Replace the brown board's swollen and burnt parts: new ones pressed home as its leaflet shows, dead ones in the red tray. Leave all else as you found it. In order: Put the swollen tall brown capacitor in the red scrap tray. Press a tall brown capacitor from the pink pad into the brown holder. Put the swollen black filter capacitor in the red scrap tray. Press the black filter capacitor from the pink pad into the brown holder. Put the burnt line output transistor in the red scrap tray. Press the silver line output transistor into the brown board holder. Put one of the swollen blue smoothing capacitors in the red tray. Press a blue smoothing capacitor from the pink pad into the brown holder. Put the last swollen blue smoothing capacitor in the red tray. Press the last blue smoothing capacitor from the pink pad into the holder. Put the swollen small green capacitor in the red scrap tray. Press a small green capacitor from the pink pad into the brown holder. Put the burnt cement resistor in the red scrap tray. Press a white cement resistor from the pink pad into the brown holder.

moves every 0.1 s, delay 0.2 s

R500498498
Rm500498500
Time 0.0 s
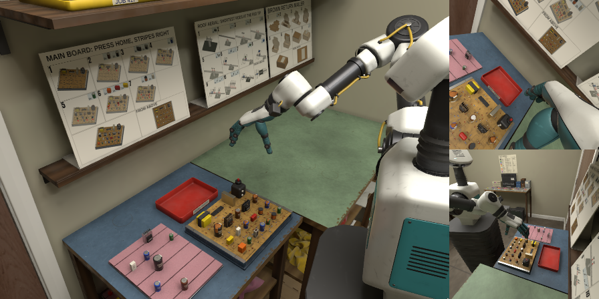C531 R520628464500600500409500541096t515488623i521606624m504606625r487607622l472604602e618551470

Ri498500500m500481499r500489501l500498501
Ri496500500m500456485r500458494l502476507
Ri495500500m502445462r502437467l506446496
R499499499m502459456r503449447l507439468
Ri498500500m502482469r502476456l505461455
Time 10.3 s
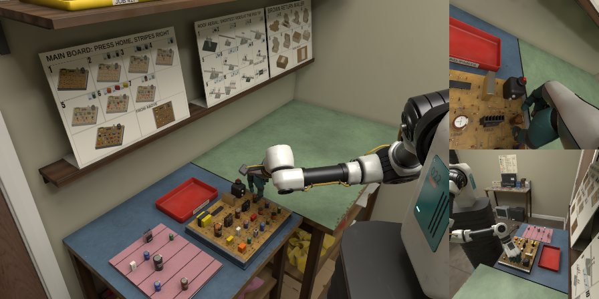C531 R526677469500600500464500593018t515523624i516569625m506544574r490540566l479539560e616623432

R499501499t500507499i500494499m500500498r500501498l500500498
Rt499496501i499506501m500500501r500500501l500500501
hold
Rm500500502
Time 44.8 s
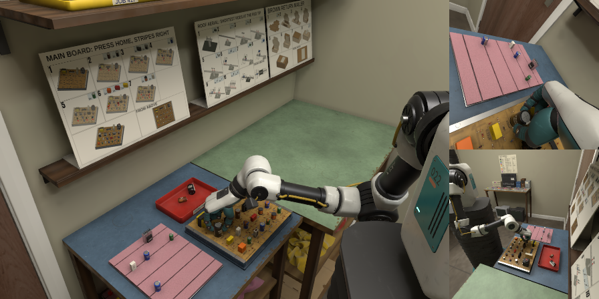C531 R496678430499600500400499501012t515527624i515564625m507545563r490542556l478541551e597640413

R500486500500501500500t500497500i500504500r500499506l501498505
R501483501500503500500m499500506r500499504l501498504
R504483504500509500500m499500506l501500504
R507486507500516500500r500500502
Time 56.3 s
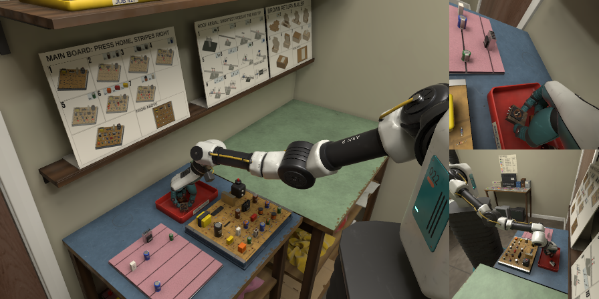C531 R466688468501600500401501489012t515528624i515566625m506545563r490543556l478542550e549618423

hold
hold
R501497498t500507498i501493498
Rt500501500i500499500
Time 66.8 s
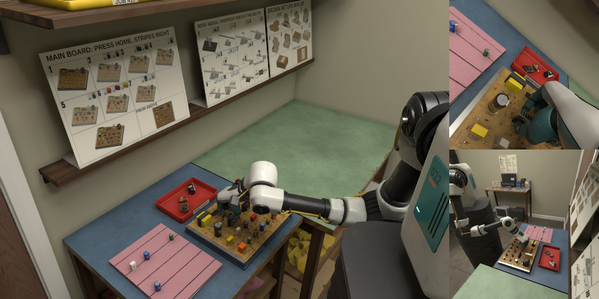C531 R504679441502600499422502563006t515531625i516560626m507545562r490543556l478542551e599642406

R499490500i499507500m500499505r500497503l500499503
R500484499t500497500m500497506r500498506l501498506
R503480498501501500500i500501500m500500505r500500504l500499504
R510481497501504500500t500501500m499501504r500500503
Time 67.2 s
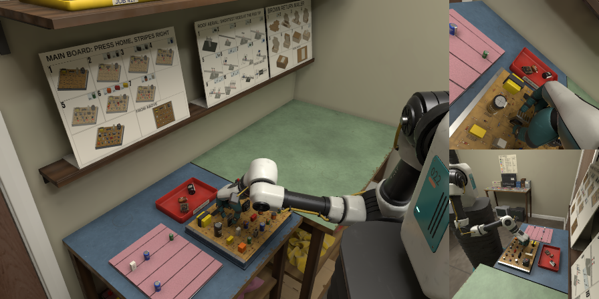C531 R504676441502600499422502563016t515525625i515568626m507544567r490541559l478541554e599642408

R517486496500507501500m499501504r500500502l500500502
R523496494500509501500m500500502r500500502
R526505494500509501500m500500502r500500502
R520513495500507501500m500500502r500500502l500500502
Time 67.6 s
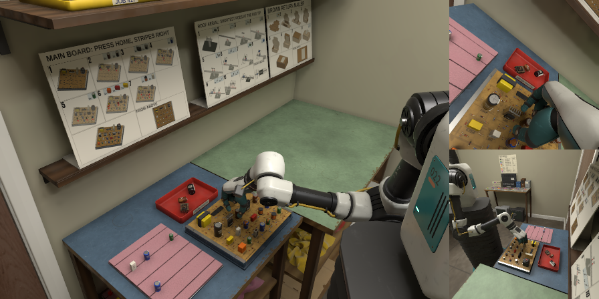C531 R509670440501600500427501568016t515526625i515569626m506544571r490541563l478540557e603641409

R513518496500505500500r500500502
R505518498m500500502
R501515499r500499501l501499501
R499509499m500500501
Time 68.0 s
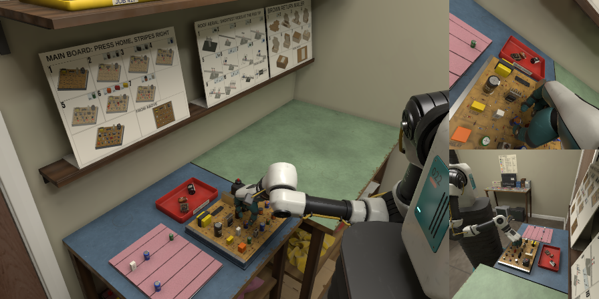C531 R517677438500600500434500575015t515526625i515568626m506544573r490541565l478540559e611641405

R499505499
hold
hold
hold
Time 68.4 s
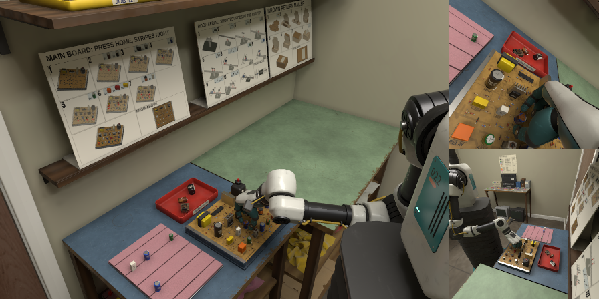C531 R517681438500600500434500575015t515526625i515568626m506544574r490540566l479539560e612642403

R500499499t500505500i500493500
R500500499
Rt499505500i500493500
R499500499t500505500i501493500
Rt500505500i501493500
R499498499t500505500i500497499
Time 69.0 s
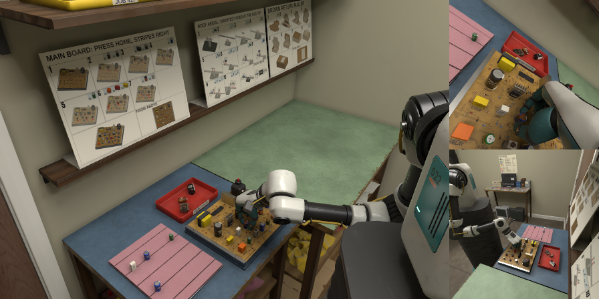C531 R517681438500600500434500575007t515530625i515562626m506544574r490540566l479539560e612642403

Rt500505498i501492497m500500499
R500497499t501510496i502487495m500500497r500500498l500500498
R500494499t502515495i503483494r500500497l501500497
R499489499m500500497r500500497
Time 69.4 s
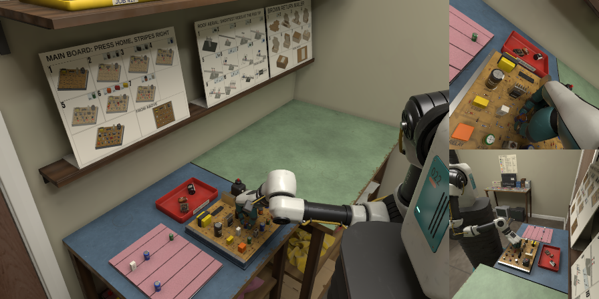C531 R517681438500600500434500575004t515533625i515560626m506544574r490540566l479539560e612642403

R496482501m500500497r500500497l501501497
R489474504500499500500m500500497r500500497
R476471509500495500500m500500497r500500497l500500498
R462471515500492500500m500500497r500500497l500500498
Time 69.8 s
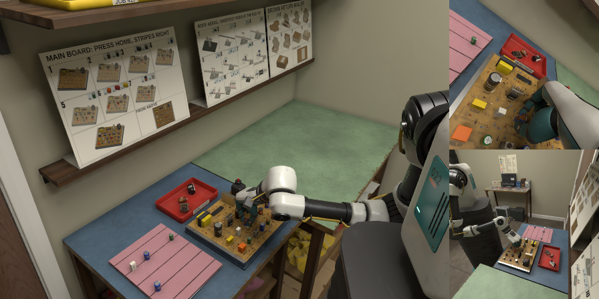C531 R517677438500600500434500575003t515533624i516558626m506544570r490540563l479539556e611641404

R449482522500490499500
R439495526501488500500m500500497r500501497l500501498
R436506527501487500500
R437513526500488500500m500500497l500501498
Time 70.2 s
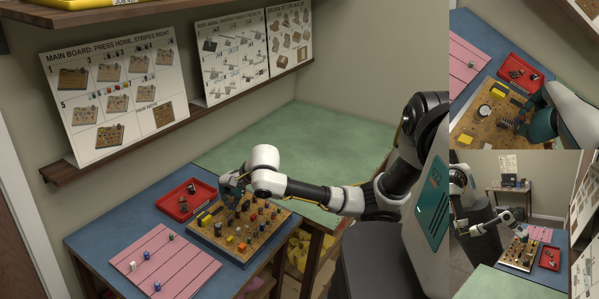C531 R502666445500600499426501568003t515533624i516558626m506544567r490540559l479540554e595640413

R445516523500489501500
R453517520501490501500m500501498r499501499l500501499
R458517518501491501500
R464517514501493501500
